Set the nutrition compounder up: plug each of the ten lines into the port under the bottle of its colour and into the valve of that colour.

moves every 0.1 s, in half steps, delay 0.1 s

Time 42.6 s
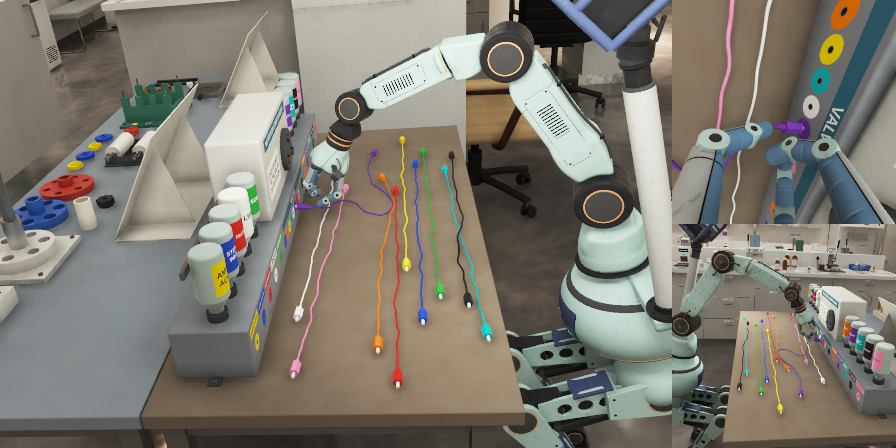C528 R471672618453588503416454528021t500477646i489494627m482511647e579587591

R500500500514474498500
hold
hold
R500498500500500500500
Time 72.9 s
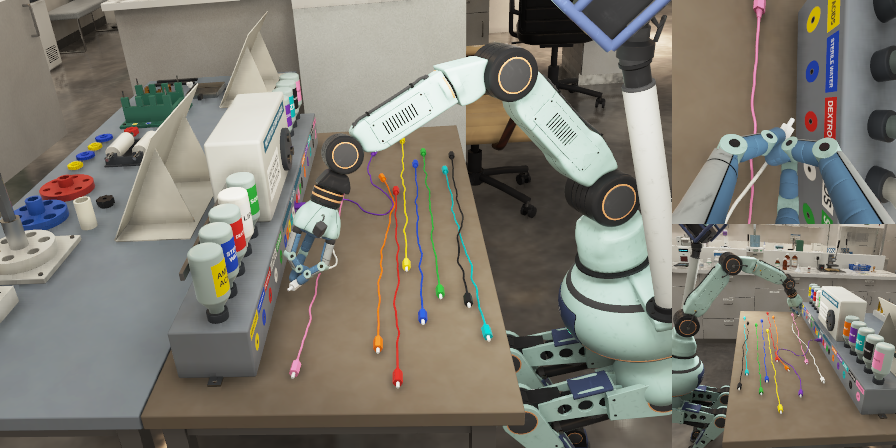C528 R467670528459585468417480552005t500493645i489494626m494512649e573591571

R512494517498536493500
R512496517498538493500
R513498515498538496500
R512498517498536499500
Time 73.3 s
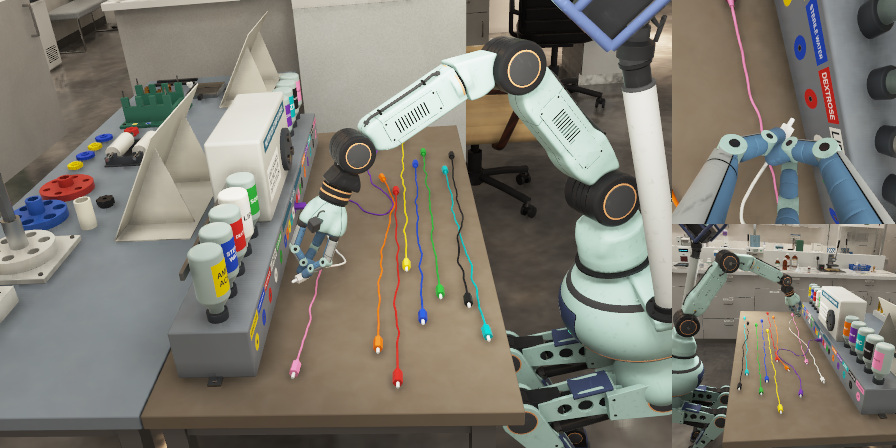C528 R471669532455587480437484576005t500493645i489494626m494512649e576589571

R511498519497536500500
R513500520494538501500
R510502520494536501500
R506506522496536502500
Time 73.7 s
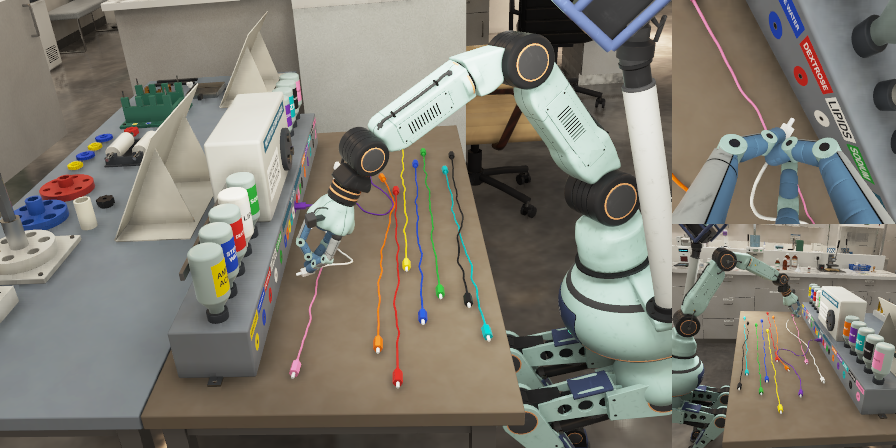C528 R473669536451587491459487590005t500493645i489494626m494512649e580586571

R497508520495536504500
R486512515492536507500
R474516511492534507500
R467518507495526506500
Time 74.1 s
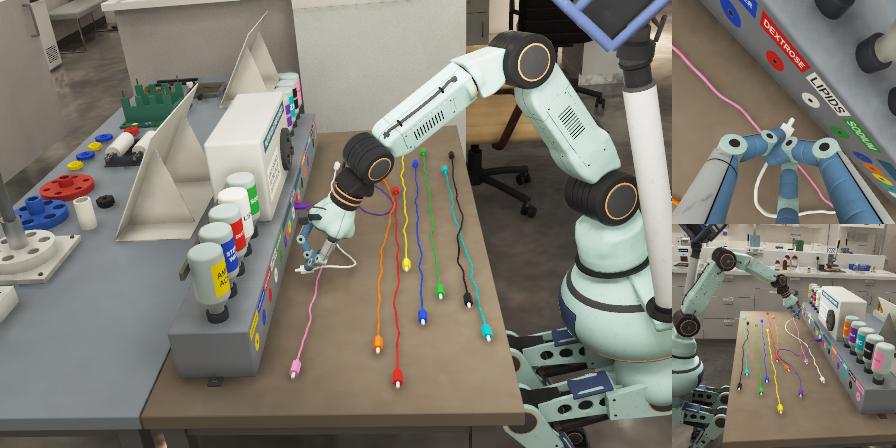C528 R471671541447585500485490598005t500493645i489494626m494512649e580586571

R465518503498516506500
R476512502
hold
hold
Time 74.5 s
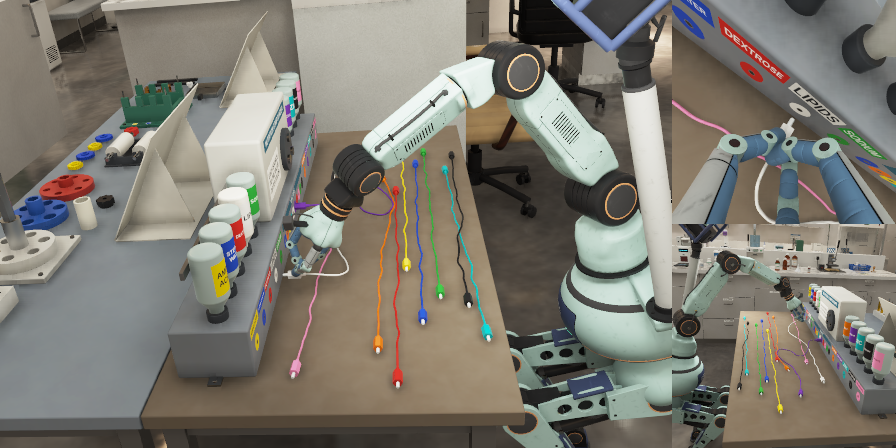C528 R465674542445583505495491600005t500493645i489494626m494512649e575590569

hold
hold
R497500500498502499500
R493500500
R492500501
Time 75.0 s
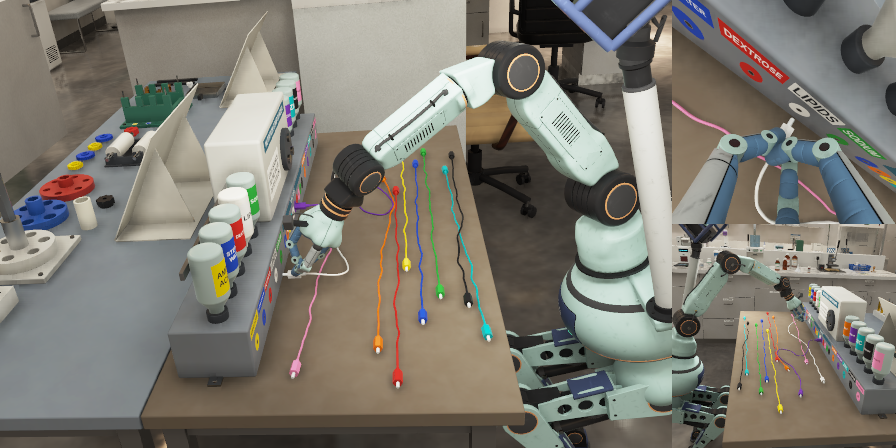C528 R465674542445583505496492600005t500493645i489494626m494512649e575590569

R492500501501500498500
R492500501500502497500
R490500500
R490500503
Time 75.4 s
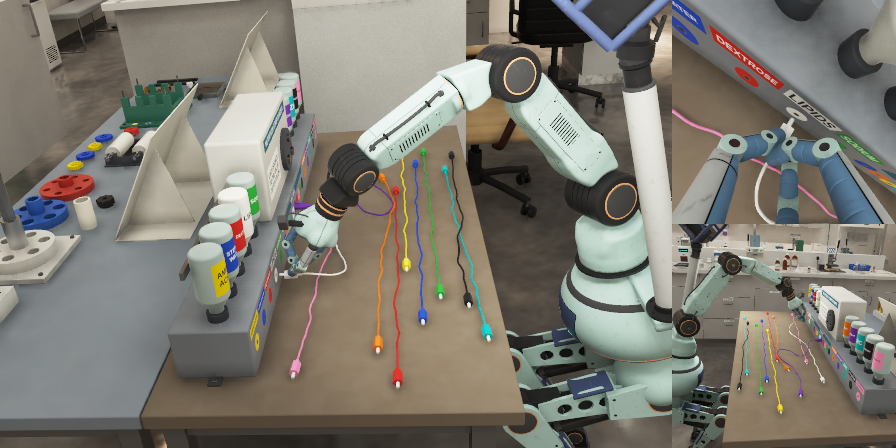C528 R463674542446584505497492600005t500493645i489494626m494512649e573591568

R492500501
R494502501501500508500
R499504502502500514500
R500500503500492503500
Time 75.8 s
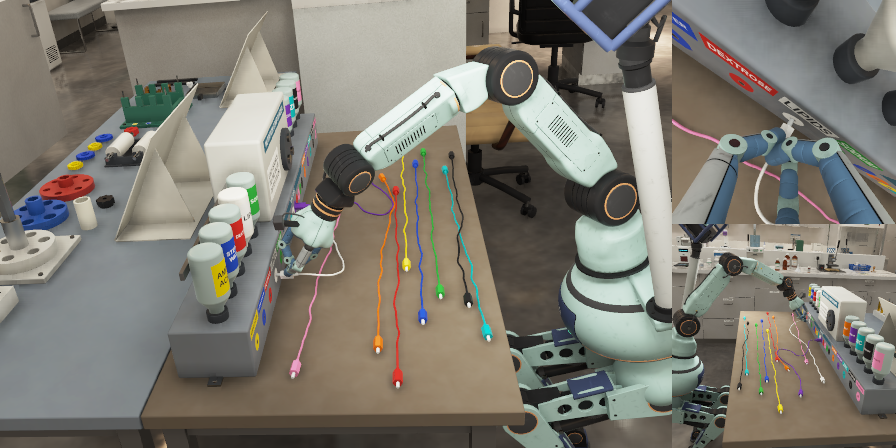C528 R462674542445584505497492600005t500493645i489494626m494512649e572592568

R496496505500486487500
R490496503499496482500
R492496497499512482500
R495500494500518497500
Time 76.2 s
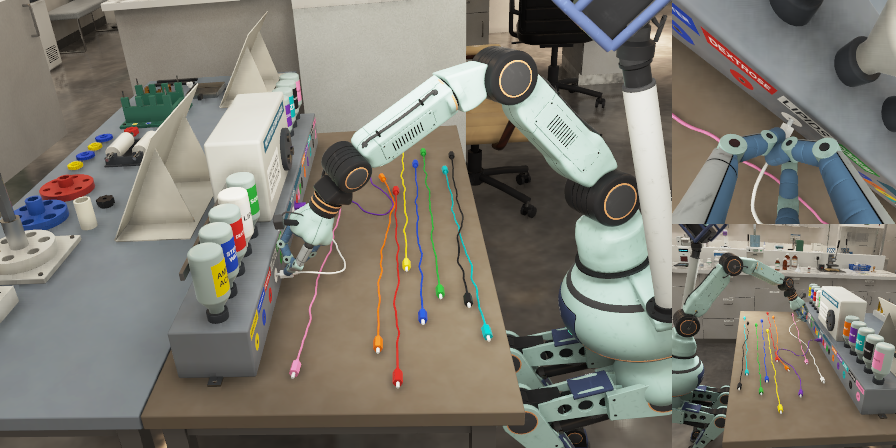C528 R461674543448585502492492599005t500493645i489494626m494512649e571593568

R498504493501516511500
R500504497501504516500
R496502502501492511500
R494500505500492503500
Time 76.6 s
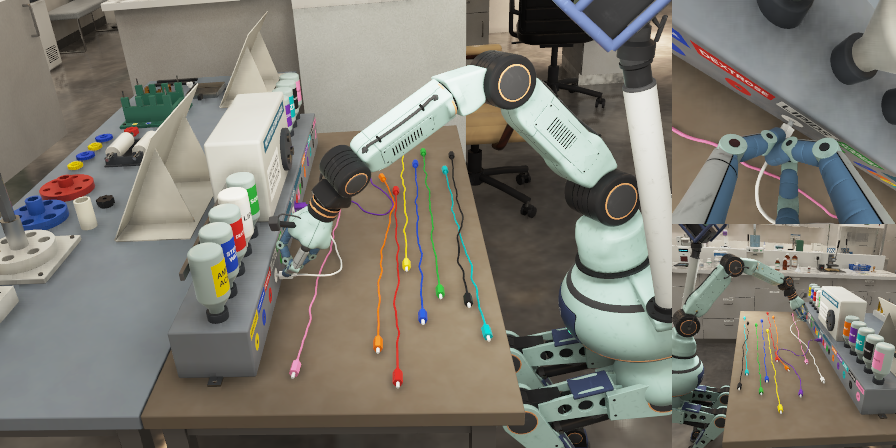C528 R461674542446584508501492600005t500493645i489494626m494512649e571593567

R490500503499496494500
R490500500
R490500500500498497500
hold
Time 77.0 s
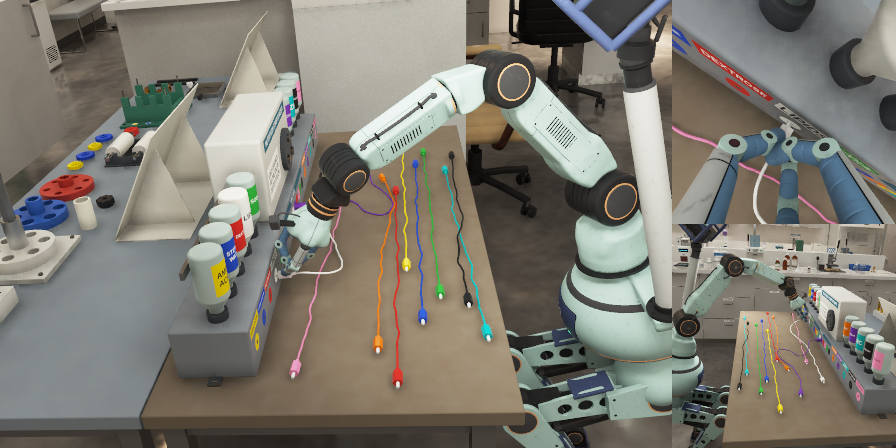C528 R460674542447585505497492600005t500493645i489494626m494512649e570594567

R494502501500500503500
R497502500
R500502500
hold
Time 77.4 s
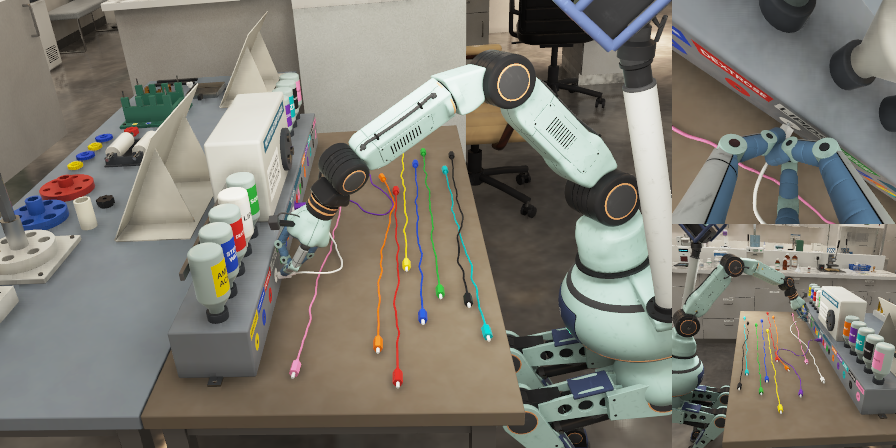C528 R460673542446584505497492600005t500493645i489494626m494512649e570594567

hold
hold
Rt500490500m496501500
Rt500486497m489507500
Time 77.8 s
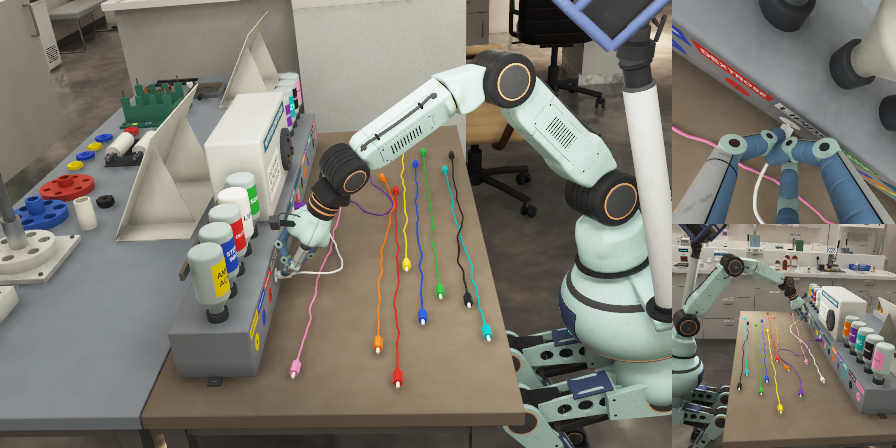C528 R460674542446584505497492600005t500493645i489494626m494512649e571593567

Rt500486497m490506499
Rt500488499m490506500
Rt500495503m496498499
Rt500499504m498495499
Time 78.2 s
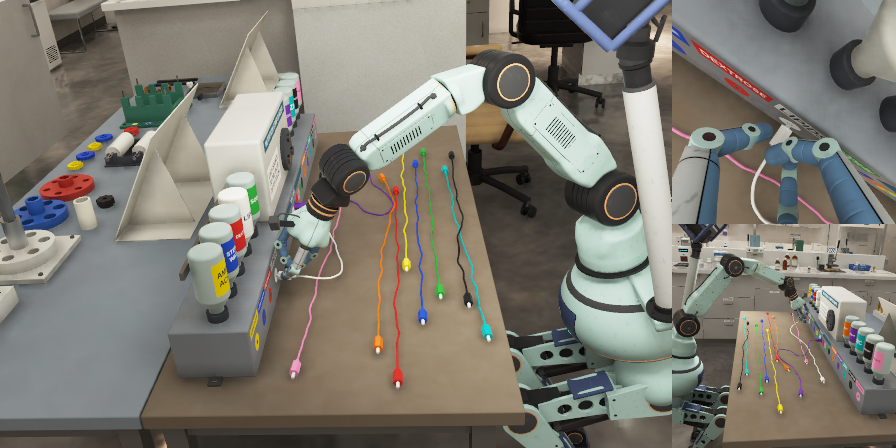C528 R460674542446584505497492600024t500477643i490494626m483517648e571594567

Rm500495499
Rt500502501m500496499
Rt500502500
Rt500501500
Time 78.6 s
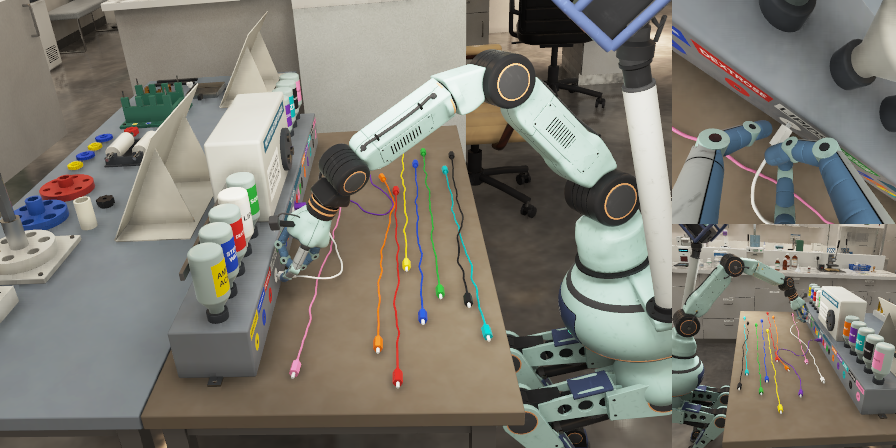C528 R460674542446584505497492600021t500477646i490494626m482512647e571594567

hold
Rt500499500
hold
R511496499503496500500
R523494500507488498500
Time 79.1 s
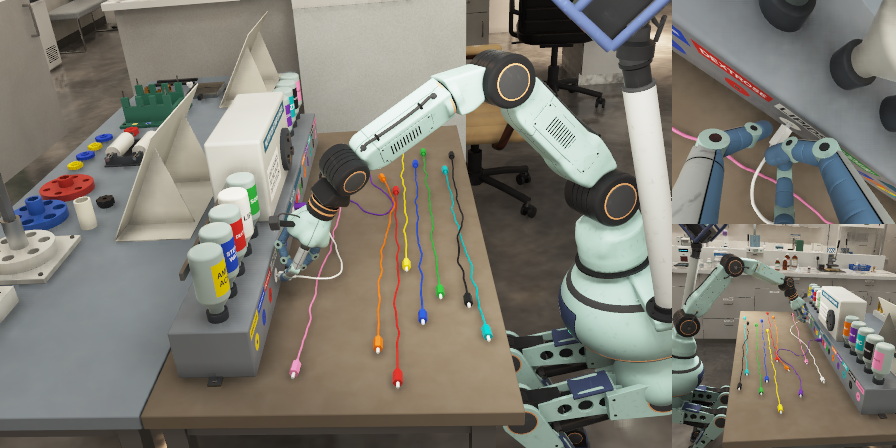C528 R460674542446584505497492600021t500477646i490494626m482511647e571594567

R524492501521464496500
R520494500535440494500
R514496501544424491500
R510496500550414491500
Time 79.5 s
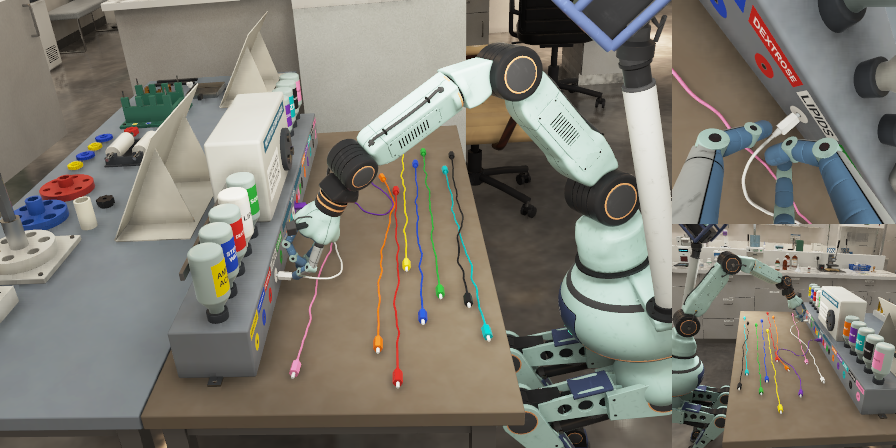C528 R465672542448585504465474590021t500477646i490494626m482511647e574591569

R504498501553408490500
R500500500550410491500
R497500500547418491500
R498500499540432493500
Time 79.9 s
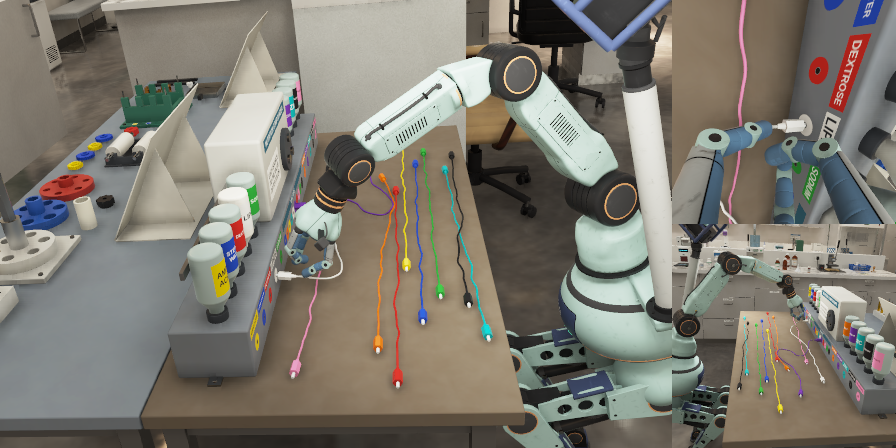C528 R466672542452588503419454536021t500477646i490494626m482511647e574591569

R501500498524460495500
hold
hold
R499500502500500500500
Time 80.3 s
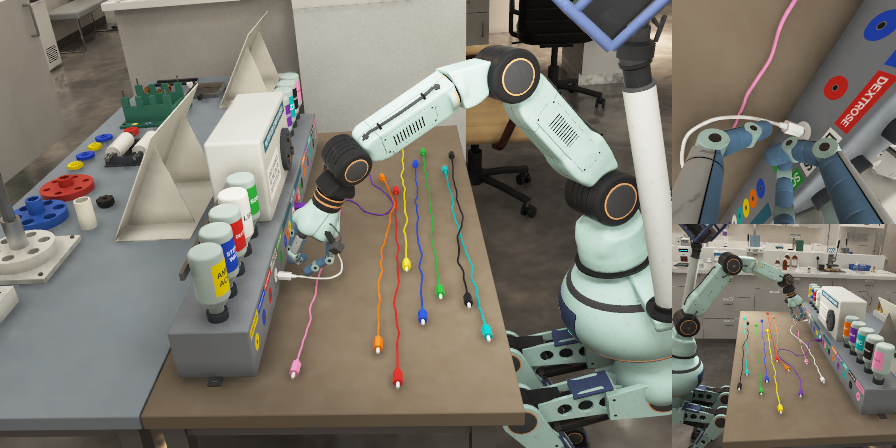C528 R466672542454588504412453508021t500477646i490494626m482511647e573592568

hold
R500500500
Rt500509502i509505496m503498491
Rt500520501i527515482m502498467
R498502499499498502500t500519500m500500464
R498506499m497502475
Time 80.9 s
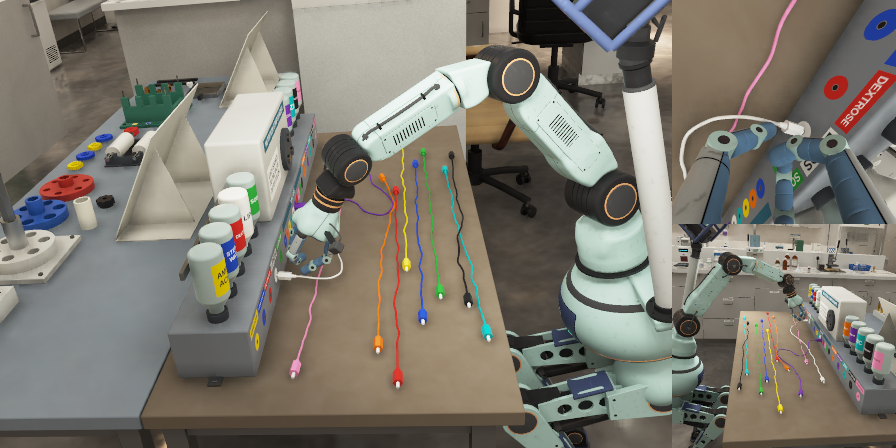C528 R466672542454588504412453508005t500486648i498499619m487508635e573592568

R498508499t500504500m496502493
R498508499t500504499m498501497
R498508499i501501500
Rt500502499
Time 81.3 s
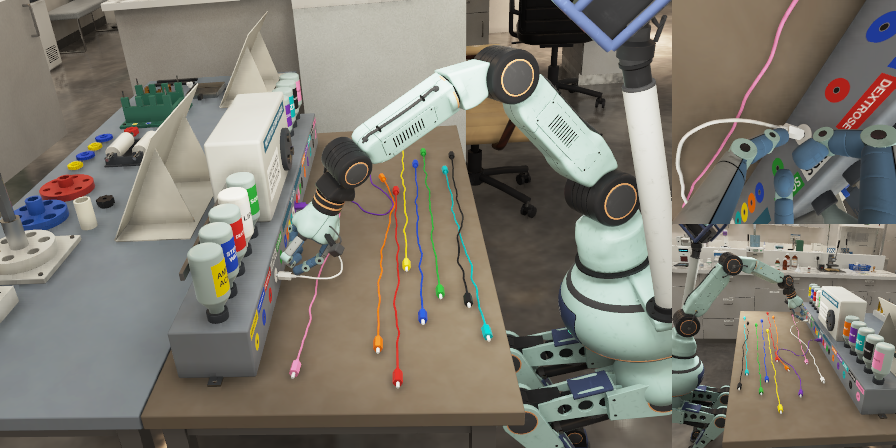C528 R465673542453588503412453507010t500498647i516509608m484509610e572592568

R498502499
R496500499
R493500500
R492498501
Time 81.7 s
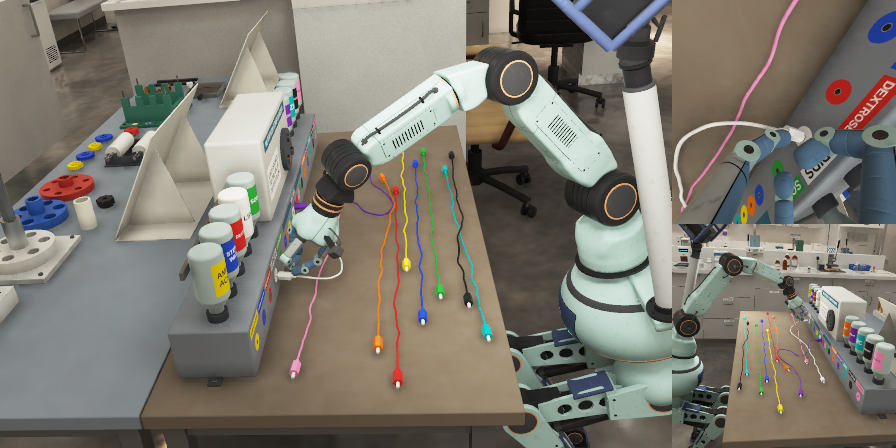C528 R465674542453588503412453507009t500500646i516509608m483510608e572592568

R493496502
R490496503
R489496501
R486494502t500504498
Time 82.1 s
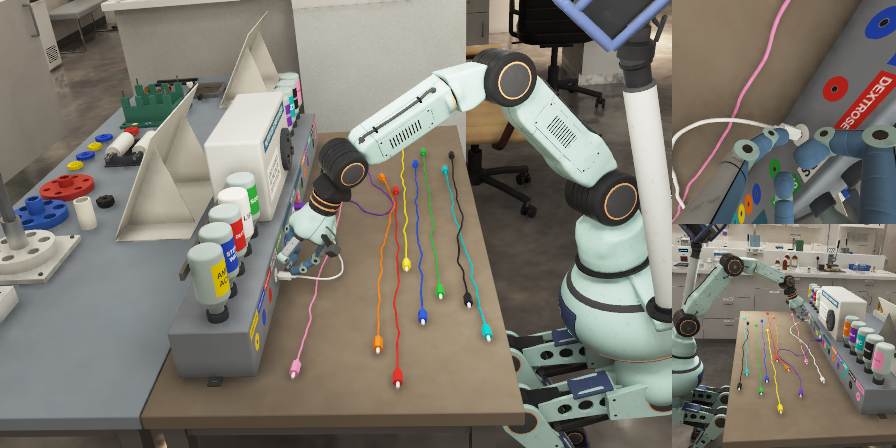C528 R464673542453588503412453507011t500497648i516509608m483510608e571593568

R483494502
R482496501
R483498499
R483500502t500512495
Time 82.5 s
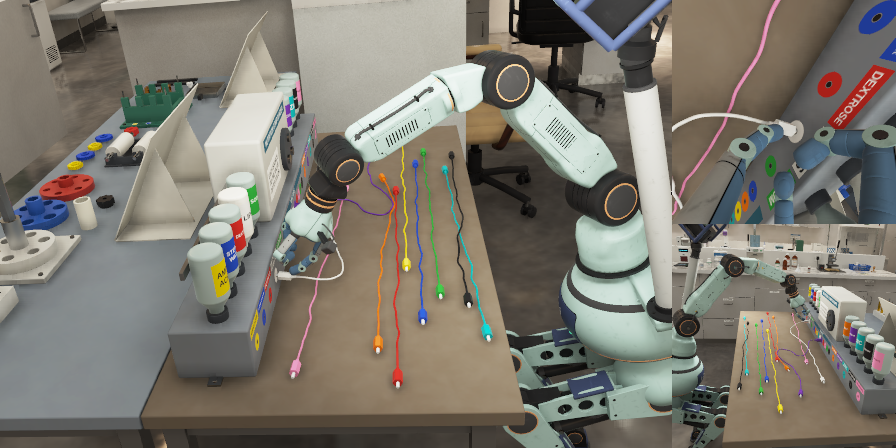C528 R462672542454589503412454507016t500490651i516509608m483510608e570594568

R483502502t500514494
R482502501t500516493
R482502501t500519491
R480502503t500521490
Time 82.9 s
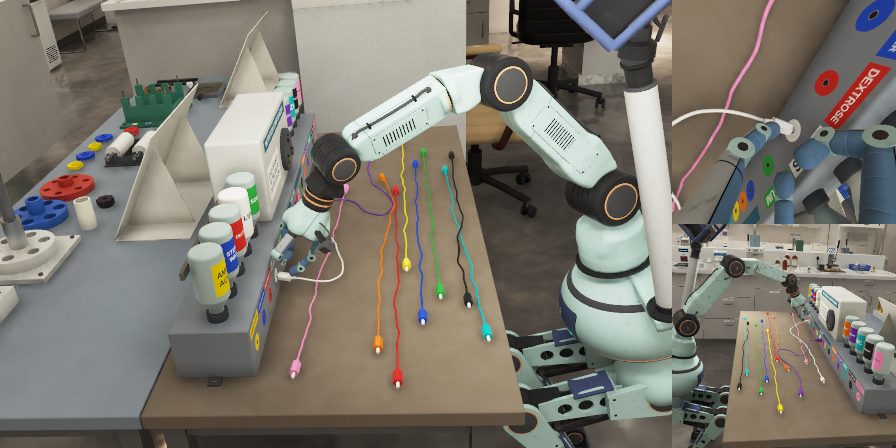C528 R461671542454589503411454507019t500486653i516509608m483510608e569595567

R478504503t500524489
R479502501t500526487
R479502501t500528486
Rt500530484
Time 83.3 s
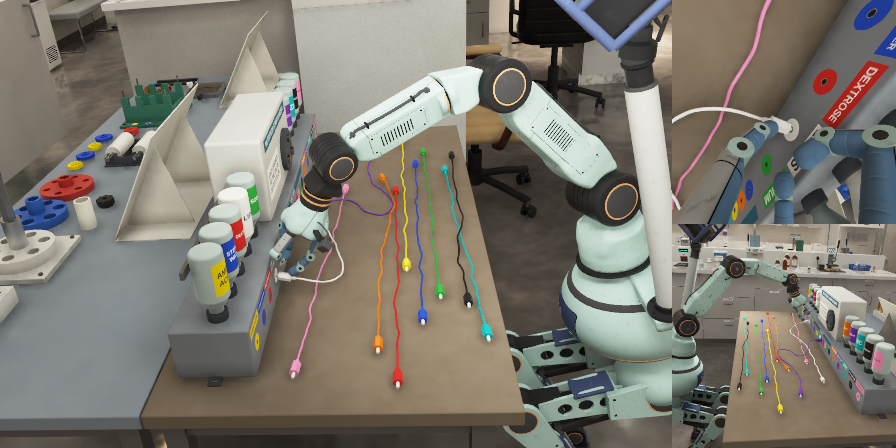C528 R461671542455589503411455507020t500484653i516509608m483510608e568596567

R479502501t500532483
Rt500534481
R478502503t500535480
R476502502t500537478
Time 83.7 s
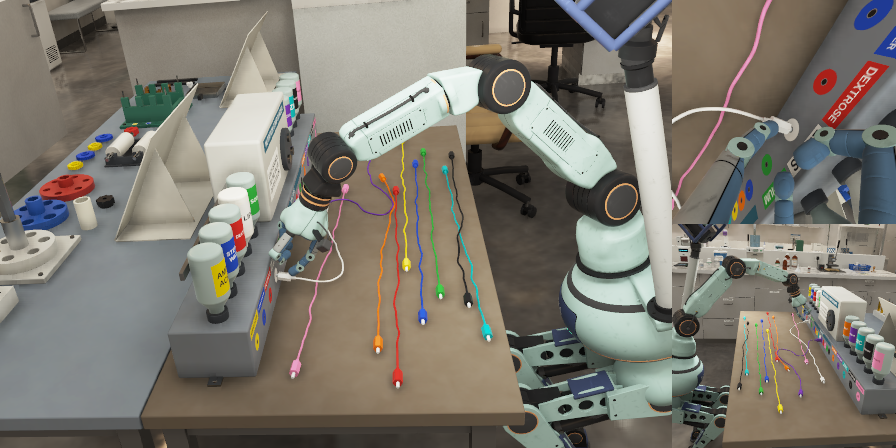C528 R461671542456590503411456507020t500484653i516509608m483510608e568596567

R479506501t500538477
R500512500t500539476
R521514499t500538475
R518500499t500533474
R511486499t500505495
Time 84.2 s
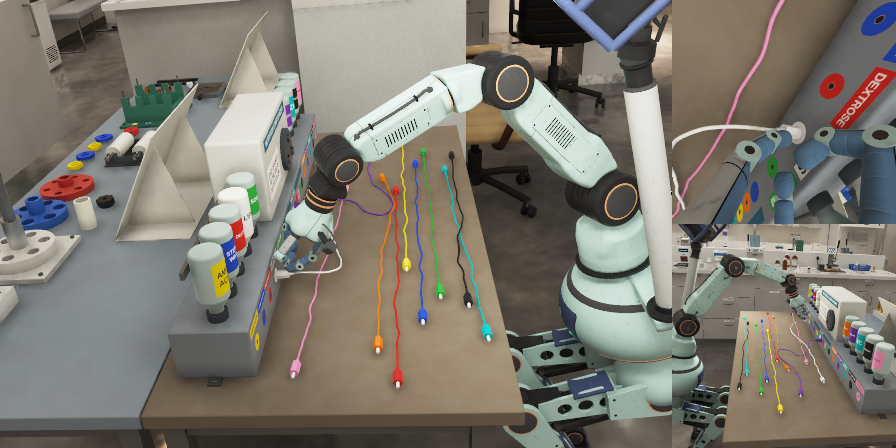C528 R463673542454589503411454507017t500512639i516509608m483510608e570594568

R506484499t500489511
Rt500479517
Rt500485512
Rt500489507
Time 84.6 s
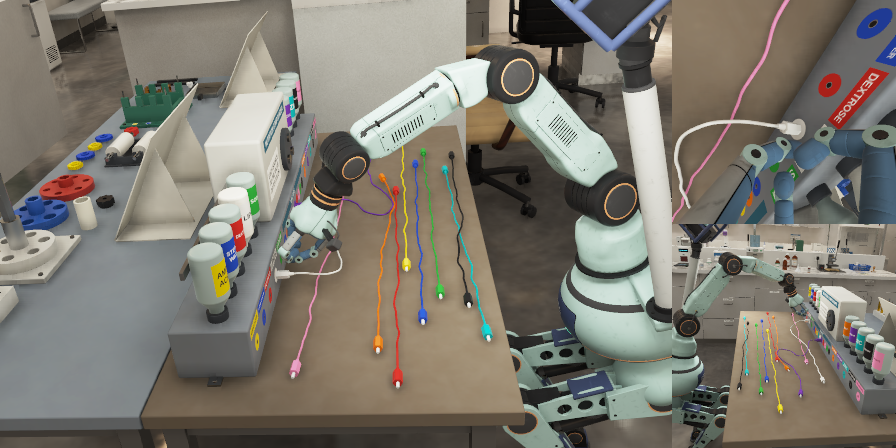C528 R465671542453588503412453507017t500511640i516509608m483510608e572592568

Rt500502497i491495503m509495503
Rt500492501
Rt500482504i491495503m509495503
Rt500483504i490494502m510494502
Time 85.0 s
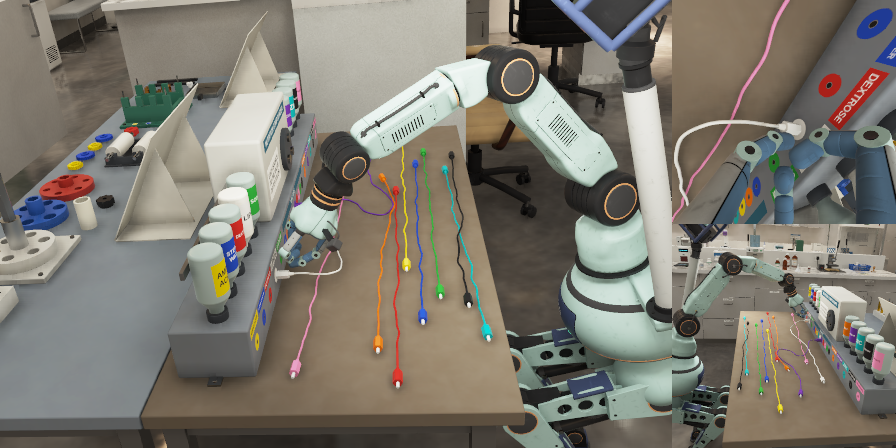C528 R465671542453588503412453507003t500503644i511506611m489506611e573592568

Rt500483502i490495502m510494502
Ri489495501m508496503
Rt500496499i489496501m507498504
Rt500502497i488497501m506500505
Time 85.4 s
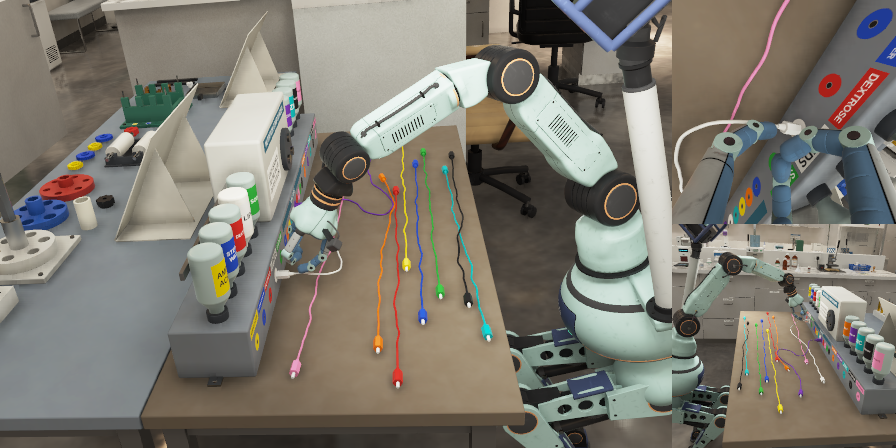C528 R465671542453588503412453507007t500481648i507501620m492501619e573592568

Ri488497500m505501505
Rt500504496i488497500m504502506
Rt500504496i488496500m503503506
Rt500504496i488496499m502503506
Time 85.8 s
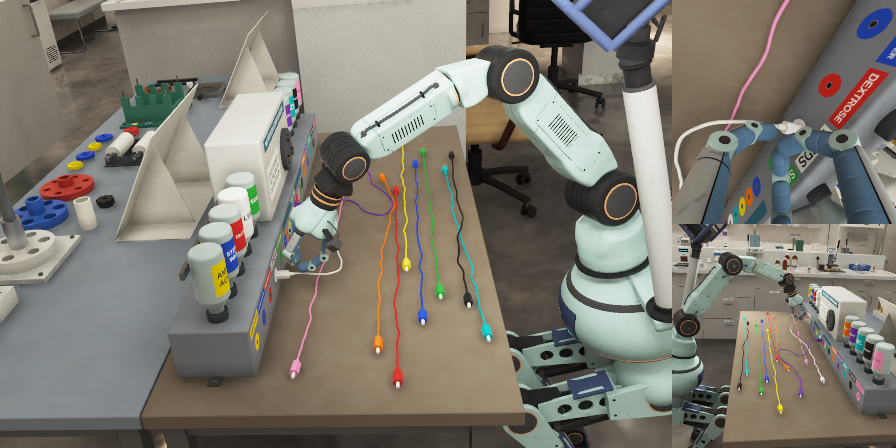C528 R465671542453588503412453507003t500483645i503499629m491501629e573592568

Ri488495495m501504506
R502498501m500504506
R507484500499500502500t500502499m499503506
R513470503498502503500t500501500m497502506
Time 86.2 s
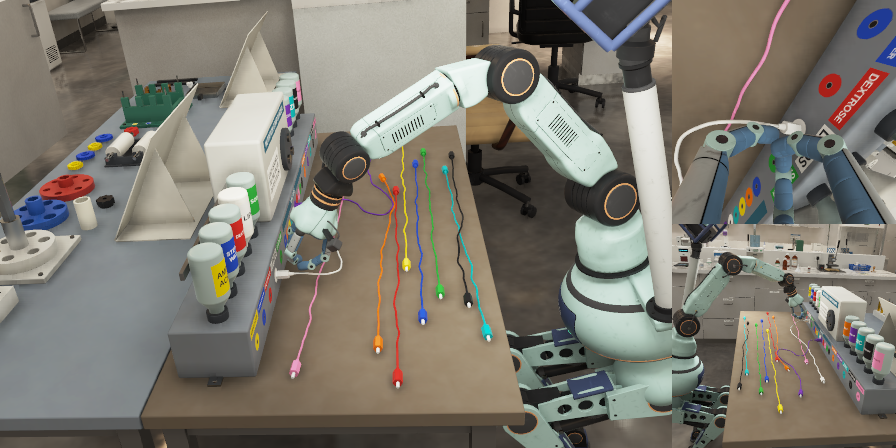C528 R465671542453588503412453507006t500485642i496496631m489506638e573592568

R519462515498506503500m495503506
R526460532496512502500m496502504
R531464552496520499500
R535468567496526499500
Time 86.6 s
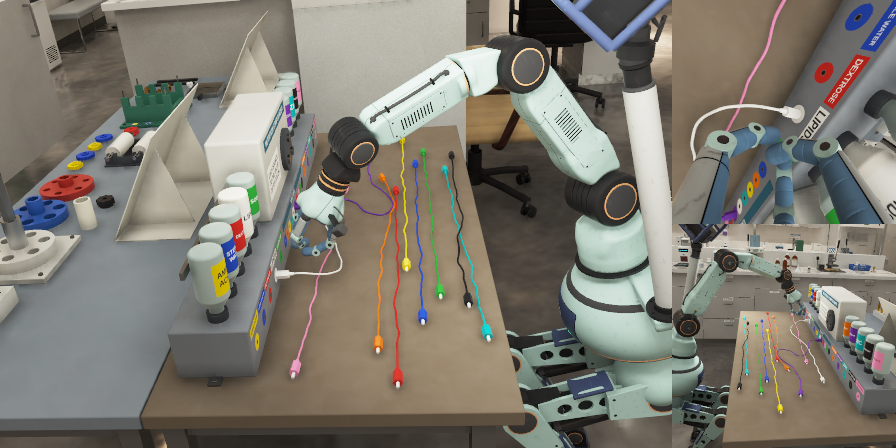C528 R469663546451587504414451512012t500487641i490494627m484509646e579587571

R537470576496530499500
R538472582494534498500
R538476582494536498500t500499501
R536478581496538499500
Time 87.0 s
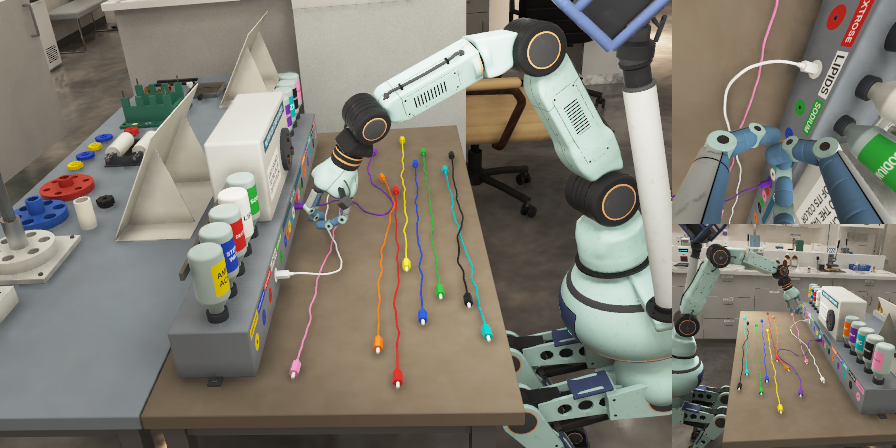C528 R477656561453588510418452532013t500487641i490494627m484509646e588581576

R533482576496538499500
R526484571496536499500
R525486572496538502500
R523488568496538502500
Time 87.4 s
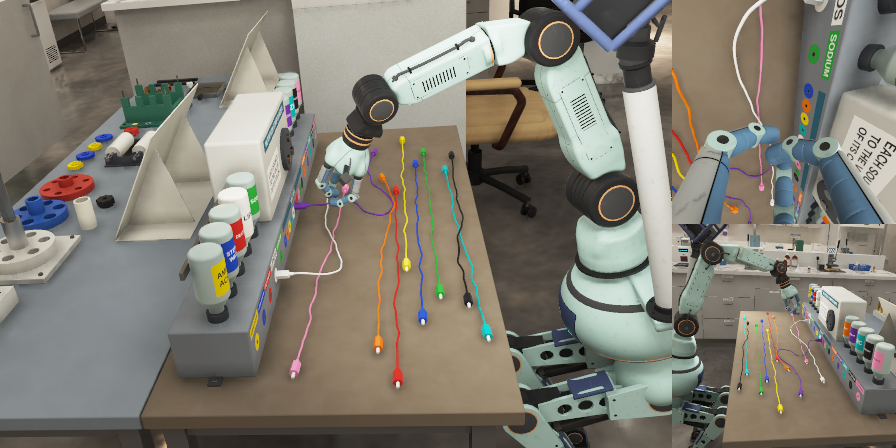C528 R484652578457588519431454556013t500486642i490494627m484509646e595578580

R520490566496538502500t500499501
R517492566497538500500
R516492568496538502500
R516494565498536503500
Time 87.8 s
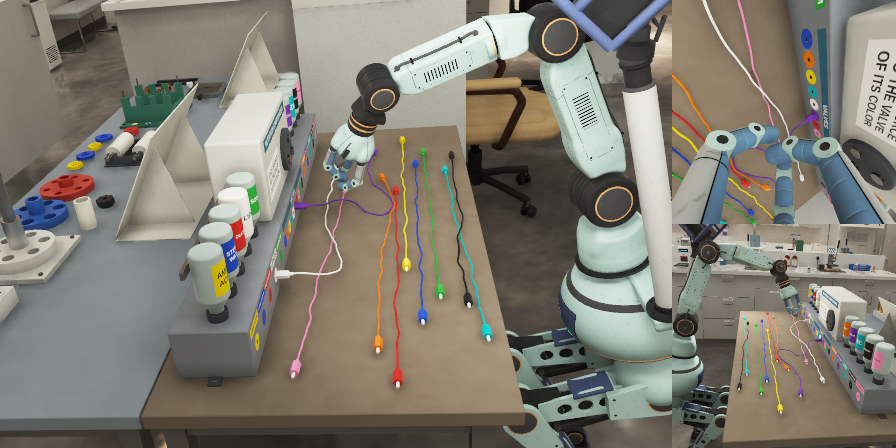C528 R489650593463589528450456574014t500485643i490494627m484509646e597577581

R513496565498536503500
R511498564498538503500t500499501
R510498563499538504500
R507500563499536504500t500499501
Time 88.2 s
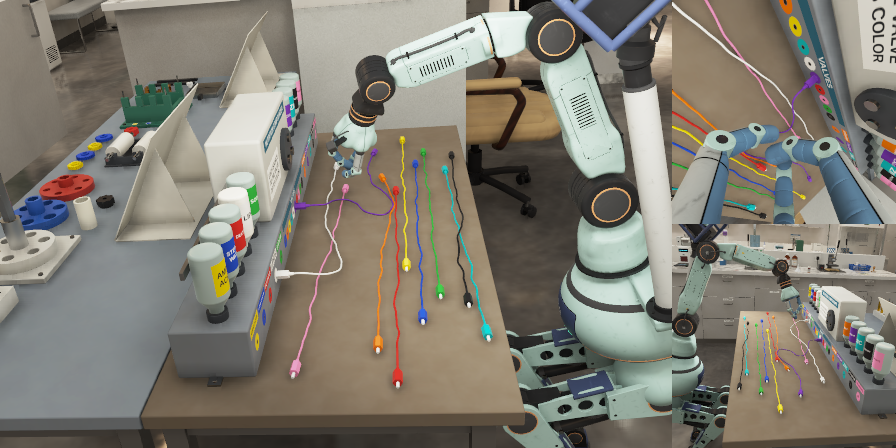C528 R492649606468589534470457585014t500485643i490494627m484509646e597577582

R507502563499536504500t500499501
R506504565499538504500t500499501
R503504565499538504500t500498501
R500506566501536506500t500498501
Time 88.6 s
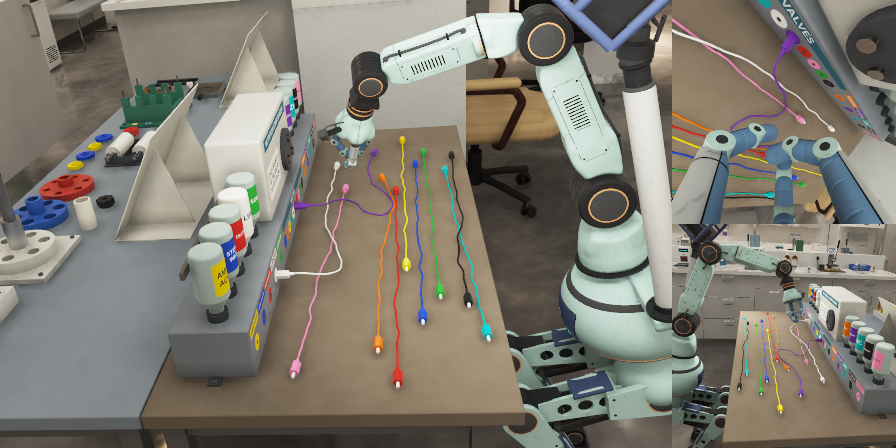C528 R494649620475588541497457590015t500484645i490494627m484509646e593579584

R501506564501536506500t500498501
R500508566501538506500
R496510568502536507500
R493512568502536507500
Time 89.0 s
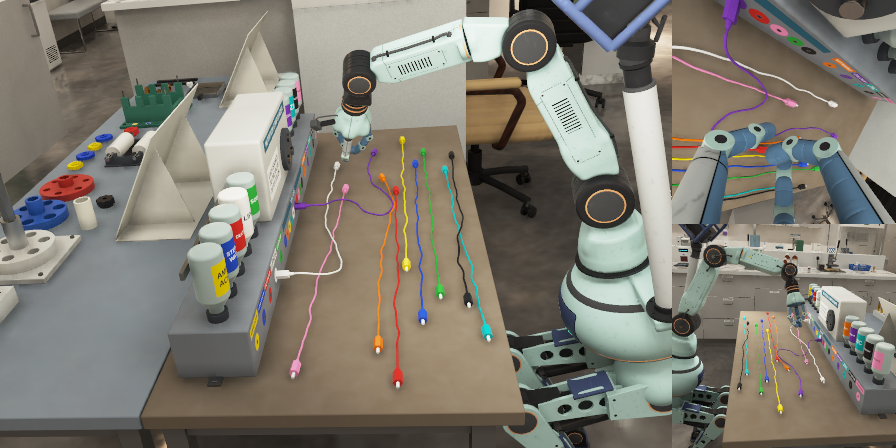C528 R495650636486587546527459587016t500482646i490494627m484509646e587582587

R493514568501536508500
R492516570503536510500
R490518573503536510500
R487518573503534510500
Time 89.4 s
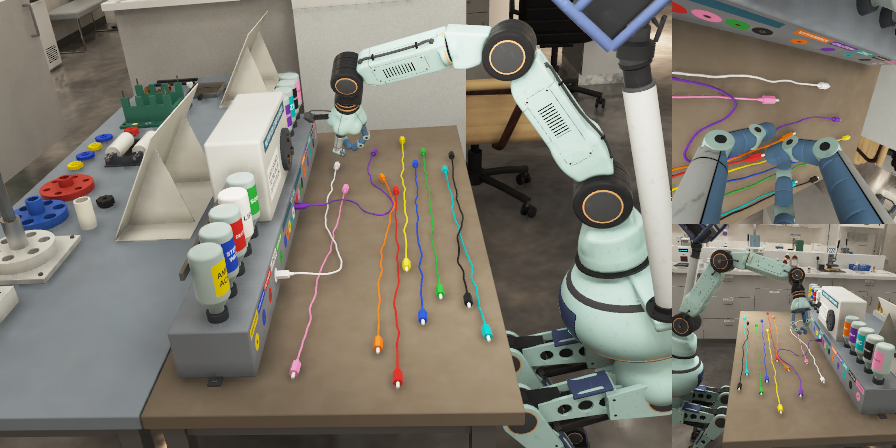C528 R494653651493586550552460576016t500481646i490494627m484509646e579587592

R487520576504534511500
R485524579506536512500
R482526579506534512500
R478530584507534513500
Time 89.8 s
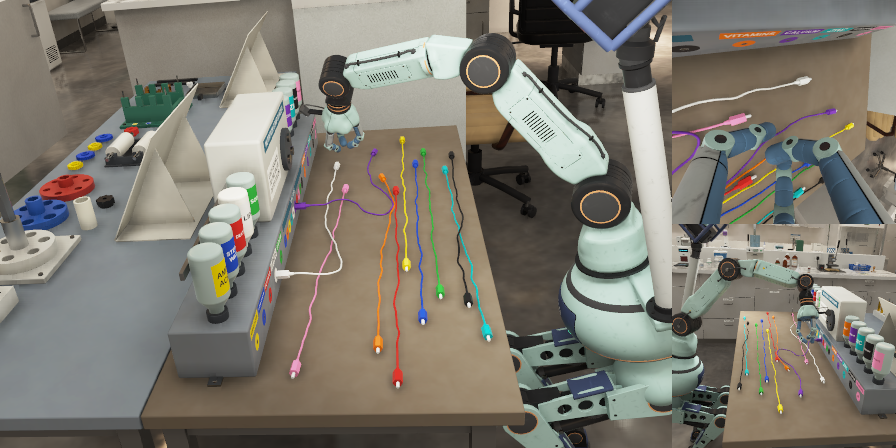C528 R492657665500585552570463561016t500481646i490494627m484509646e570596600

R480532583506532515500
R481536584508528516500
R482538572507524513500
R486540555506518509500
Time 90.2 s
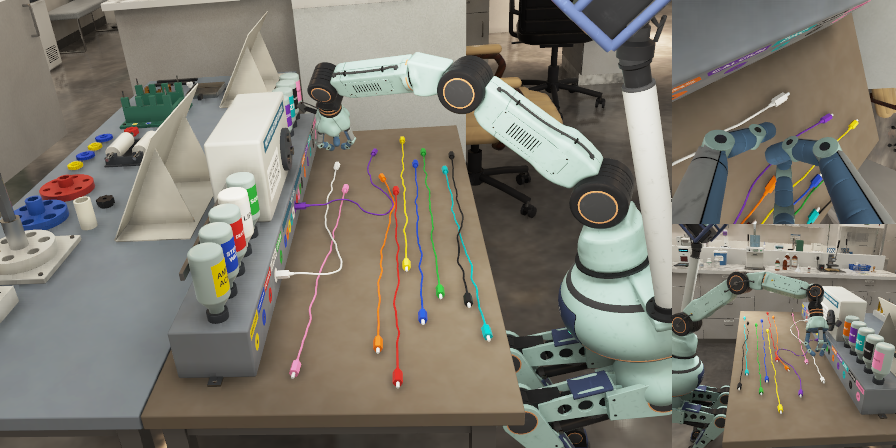C528 R487663684505583555587469539016t500481646i490494627m484509646e560610610

R492544534503510502500
R498544516500504497500
R498526503
R499510502500500500500
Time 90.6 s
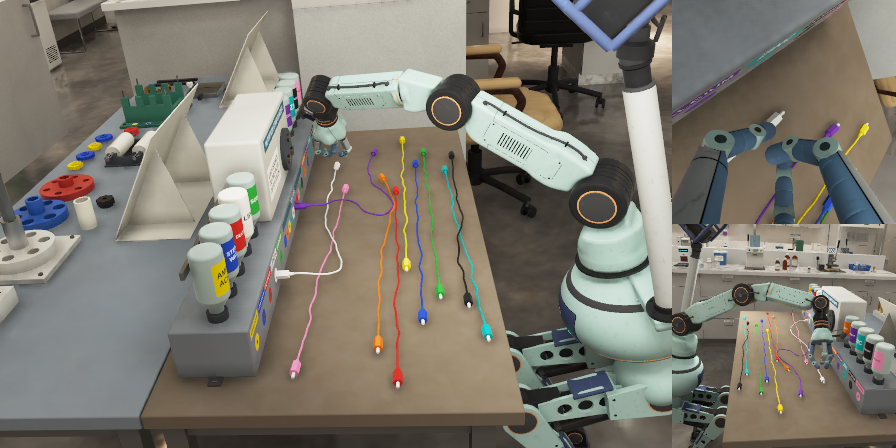C528 R485674694508582556592472528016t500481646i490494627m484509646e556620616

hold
hold
R500508510500498500500
R500516520500496500500
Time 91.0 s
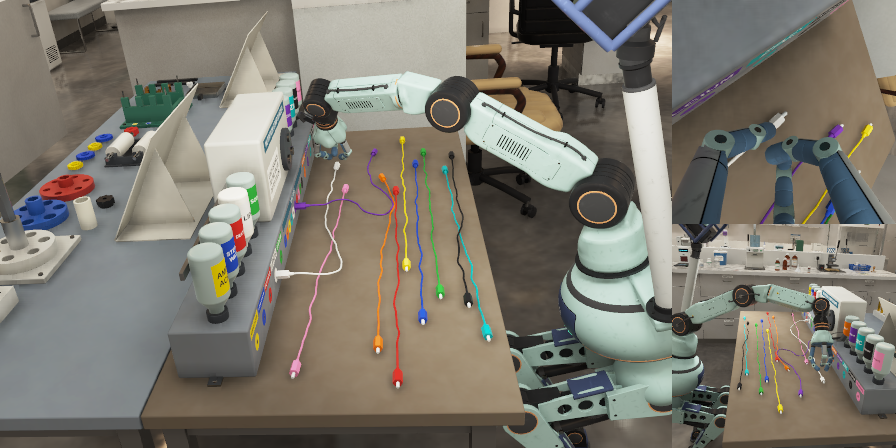C528 R485675694508582556592472528016t500481646i490494627m484509646e555621616

R501526521500494500500
R501532511
R502528504
R499520502500498500500
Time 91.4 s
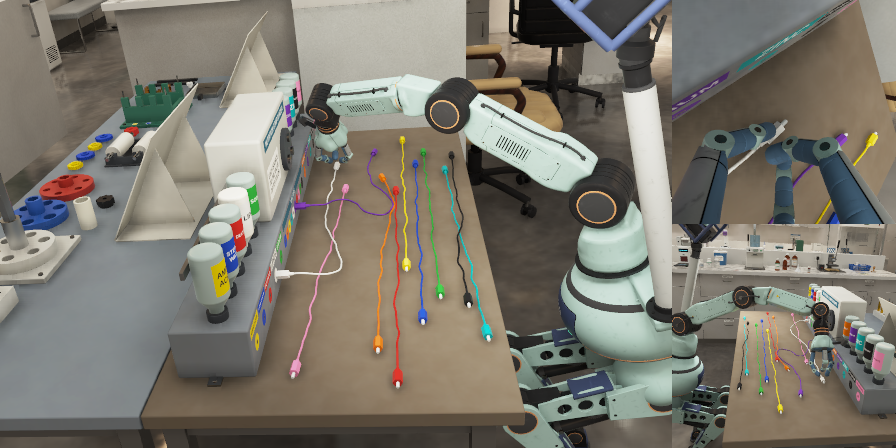C528 R485680698507582557591472531016t500481646i490494627m484509646e555622618

hold
R500504500
hold
hold
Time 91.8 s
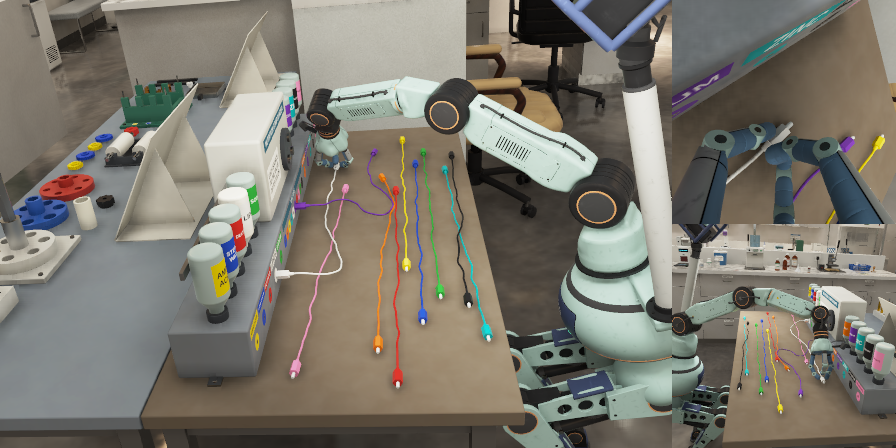C528 R485683698506582557591472531016t500481646i490494627m484509646e555623618

Rt500509500m509495500
Rt500511500m511494499
hold
Rt500508499m510494497
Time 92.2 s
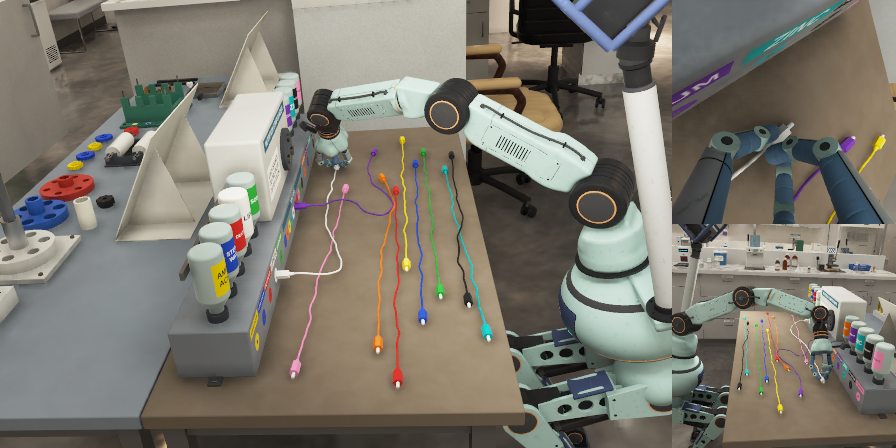C528 R485683698506582557591472531009t500487647i490494627m489507647e555622618

Rt500511497m514489494
Rt500514495m514489493
Rt500514493
Rt500513492m512487492
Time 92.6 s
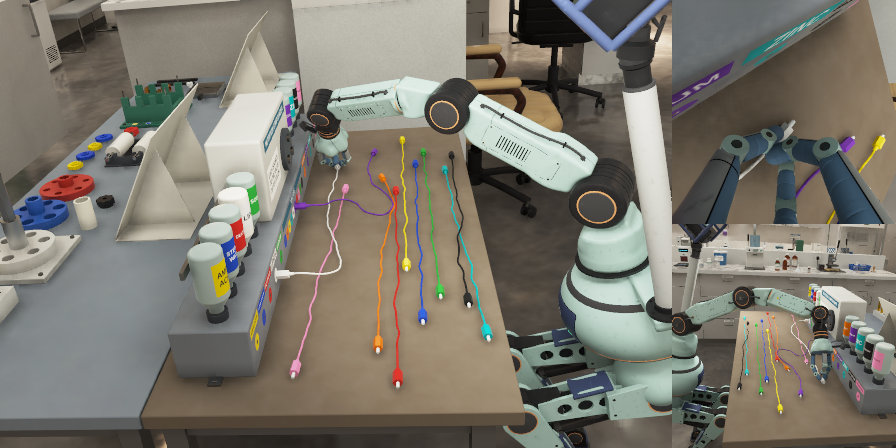C528 R485683698506582557591472531006t500492648i490494627m491509649e555622618

Rt500511491
hold
hold
hold
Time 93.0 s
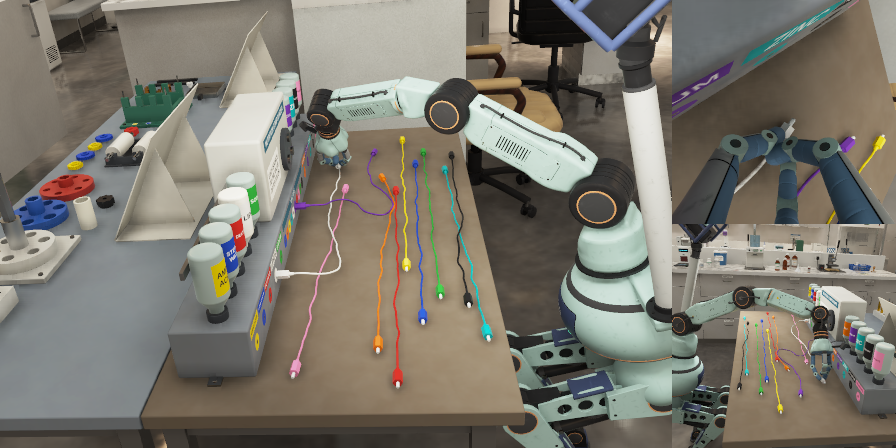C528 R485683698506582557591472531005t500492646i490494627m493511649e555622618

hold
R500486500502500501500
R501470498503500502500
R502458494502496504500
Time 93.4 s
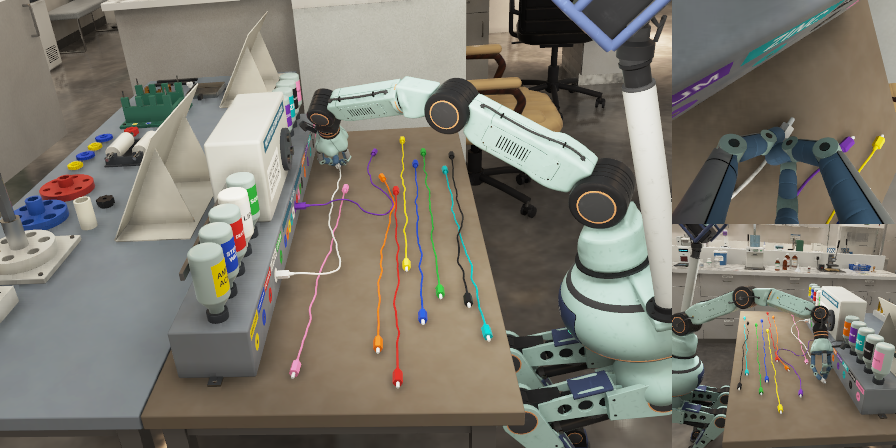C528 R485682698506582557591472531005t500492646i490494627m493511649e555622618

R501450488499490504500
R506448469495484504500
R510450447492478501500
R513458427490472497500
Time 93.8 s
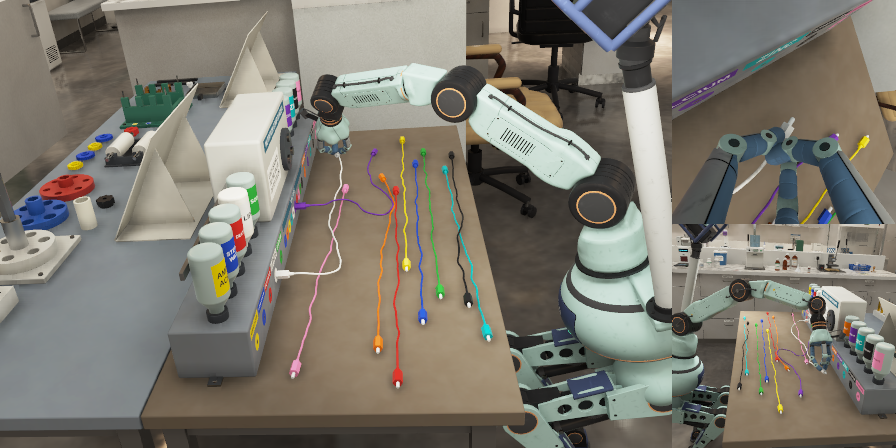C528 R486672695500582557589475538005t500492646i490494627m493511649e560613614

R513468417488468496500
R513474414487464497500
R512478416487464500500
R509484416489464501500
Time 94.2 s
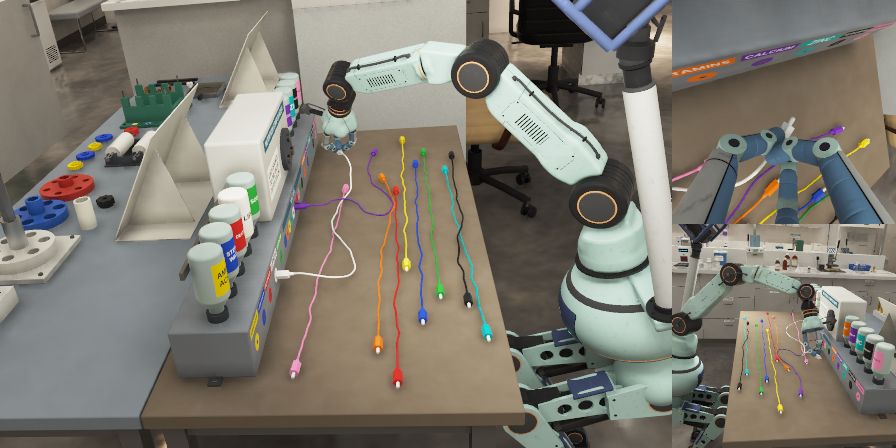C528 R488664677488587549577477559005t500492646i490494627m494511649e570597605

R506488419489464501500
R504492420490464503500
R502494418494462505500
R500498417494462505500
